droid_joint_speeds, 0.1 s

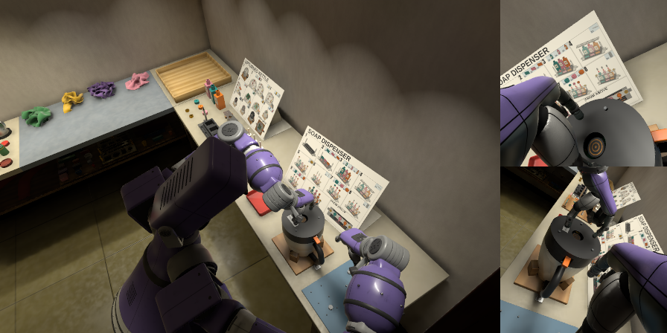R joints 124 65 -90 96 123 -73 -51, 482 -232 261, 0 0 -100, 17 98 0, 72, tips 15 -12 123, 15 105 124, 7 43 74, -10 40 66. L joints 125 17 -93 113 63 -99 109, 471 -24 228, 0 -1 -100, -97 -26 0, 45, tips 15 -6 124, 15 -88 125, 7 -44 74, -10 -40 66. Torso joints 436. Base. Camera 105 -502 1151, 26 63 -74, 87 -48 -11

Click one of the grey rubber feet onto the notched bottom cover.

[-0.03, 0.01, -0.01, 0.01, -0.05, 0.08, 0.05, 0.28, 0.000, 0.032, 0.007, -0.002, -0.033, 0.010, 0.000, 0.000, 0.000, 0.000, 0.000, 0.000, 0.00, 0.06, 0.00, 0.04, -0.02, 0.06, -0.09, 0.53, 0.000, 0.000, 0.000, 0.000, 0.000, 0.000, 0.000, 0.000, 0.000, 0.000, 0.000, 0.000, 0.000, 0.000, 0.000, 0.00]
